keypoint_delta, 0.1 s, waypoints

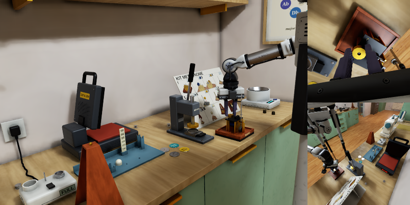R 337 346 1079, 0 100 0, 100 0 -6, 25. Camera 446, -2 24 97, 100 7 0

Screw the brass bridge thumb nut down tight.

R500500499491500511508500490
